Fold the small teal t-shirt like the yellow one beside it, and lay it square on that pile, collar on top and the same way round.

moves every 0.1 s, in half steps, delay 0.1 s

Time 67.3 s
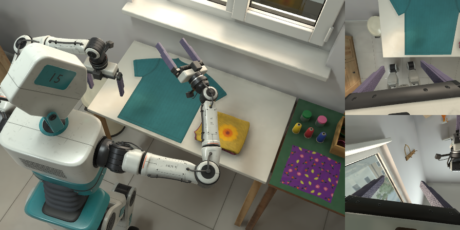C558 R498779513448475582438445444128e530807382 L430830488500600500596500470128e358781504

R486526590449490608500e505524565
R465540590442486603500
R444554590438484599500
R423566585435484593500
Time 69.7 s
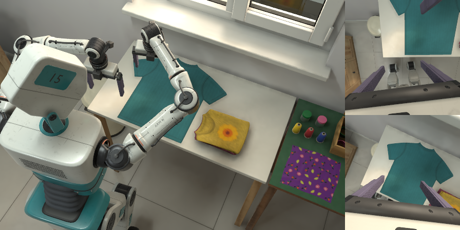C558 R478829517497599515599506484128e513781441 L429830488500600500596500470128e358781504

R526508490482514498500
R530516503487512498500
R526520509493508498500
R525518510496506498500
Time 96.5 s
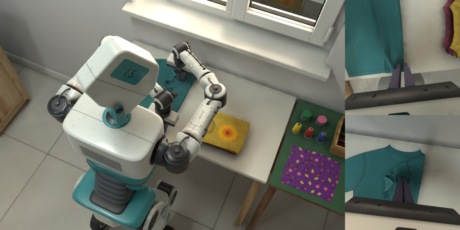C558 R510882541501599515591505458012e542806464 L487882467495600502590505458012e437790512

hold
R497502503500500500514 L497500503500500500512
R491502505 L491500505
R487502506500500500513 L490500507500500500512
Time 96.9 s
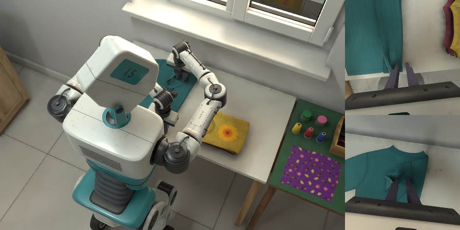C558 R510882541501599515591505458028e542806464 L487882467495600502591505458024e437790512

R484500506 L488500505
R485502508500500500514 L487500506500500500512
R484502509 L487500506
R485500508500500500514 L487500506500500500512
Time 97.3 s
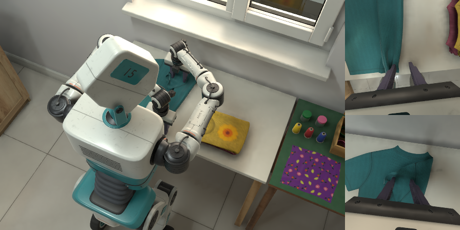C558 R507882543502599515591505458055e539806466 L485882468496600502591505458048e434789514

R484500506 L488498505
R487502506500500500513 L488498505499500501512
R485500508 L487500506
R485500508500500500514 L487500506500500500512
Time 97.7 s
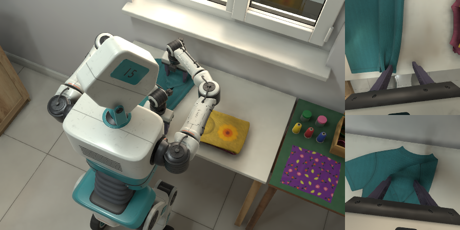C558 R503882544502599515591505458082e535806467 L482882470495600502591505458072e432789515

R484500506 L488500505
R487500506 L488498505
R485500508 L487500506
R487500506501500501500 L491500505
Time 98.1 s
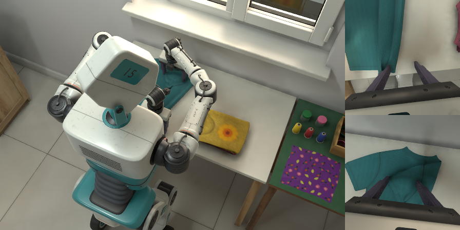C558 R501881545502599515591504458096e532807469 L479882471496600502591505458084e429789516

hold
R500494500 L499492501
R500480500500500500500 L499478501
R499462499500500497500 L497464503499500499500
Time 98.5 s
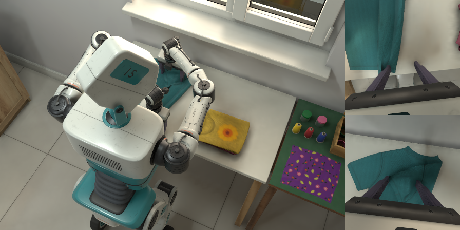C558 R499881546502599515591505458096e531807469 L478881472496600502591505458084e428788517

R497450497500500494500 L496452504499500496500
R497444494500500494500e502462496 L494444505499500496500
R495442488500500494500e503460497 L491442508497500497500e466466504
R496448487e504468496 L490448509497500497500
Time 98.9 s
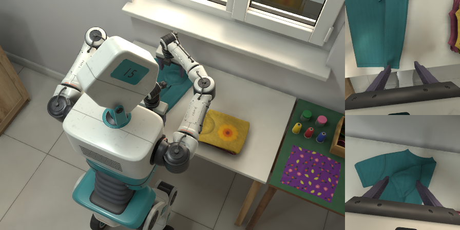C558 R498871545504599515591502458096e531801469 L477871472498600501591502458084e423783518

R495458488500500497500 L491458508
R496474493500500497500 L493474507499500499500
R497488497
hold
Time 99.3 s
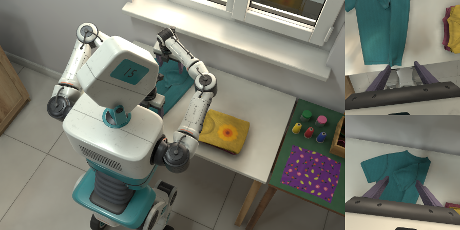C558 R498862543507598516591500458096e532795468 L475862474500600500591500458084e416778519

hold
hold
L500508497500500500495
L502516496500500500485
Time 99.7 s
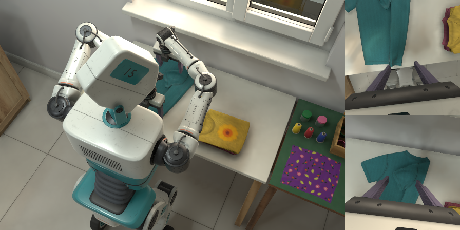C558 R497861543507598516591500458096e532795468 L475862474500600500591500458084e416778519

L502524496
L503530495500500500475
L502536493
L500540494500500500488
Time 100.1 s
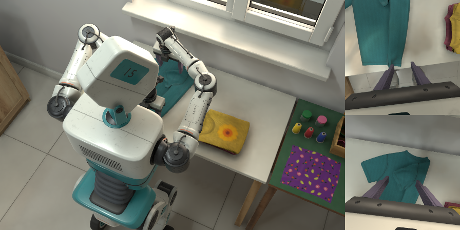C558 R497861543507598516591500458096e532795468 L475867473500600500591500458057e418781519

L500542494
L502542496500500500490
L503540497
L501536499500500500494
